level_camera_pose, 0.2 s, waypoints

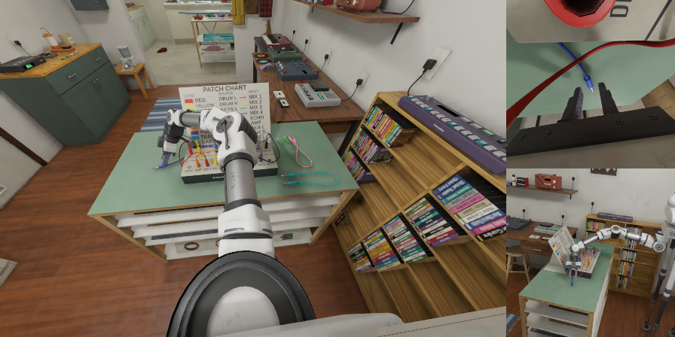R -408 553 543, -50 84 -20, 36 -1 -93, 30. Base. Camera 1357, 0 75 66, 100 0 0
R398638386450584480536499407030 B500500500

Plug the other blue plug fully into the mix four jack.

R395643386448583479536499407030
